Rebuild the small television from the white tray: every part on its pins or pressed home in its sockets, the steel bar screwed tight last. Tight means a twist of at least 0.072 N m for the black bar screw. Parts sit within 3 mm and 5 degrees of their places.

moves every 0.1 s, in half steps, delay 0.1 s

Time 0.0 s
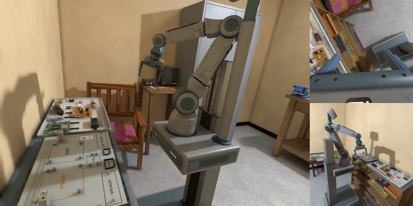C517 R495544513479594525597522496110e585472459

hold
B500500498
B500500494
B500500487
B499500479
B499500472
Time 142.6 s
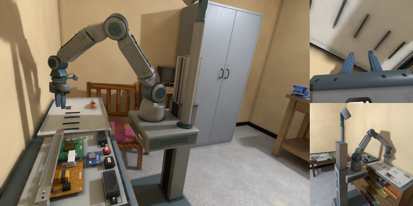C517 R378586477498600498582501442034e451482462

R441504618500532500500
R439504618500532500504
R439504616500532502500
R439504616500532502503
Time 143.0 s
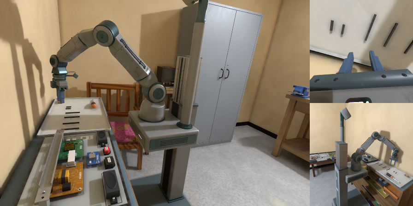C517 R365587501498600498566500425038e438491471

R439502614500532502500e437558558
R439502610500530502500e442562560
R445504597500526502500e450560563
R452508585500524502503e460556561
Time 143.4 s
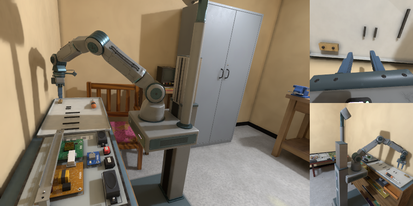C517 R354588522497600498550500413041e428501481

R462518569500520502500e465554553
R473530551500514502500
R485538528500508500500
R492532510
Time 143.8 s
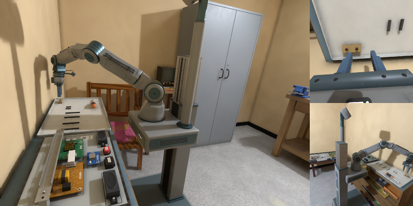C517 R345593538496600498536500407044e419514493

R498518500
R500504500500500502500
hold
hold
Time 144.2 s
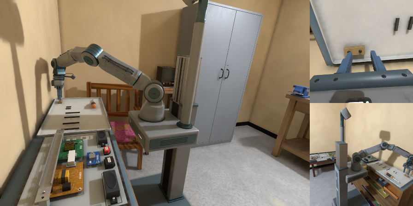C517 R344596539496600499535500406044e419515494

R500500500500500500473
R498504502
R496508506
R496510504502498500500
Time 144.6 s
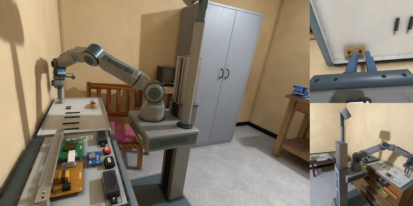C517 R344597539496600499535500406017e418516494

R498510502
R500512500500500500500
R500512500
R500510500
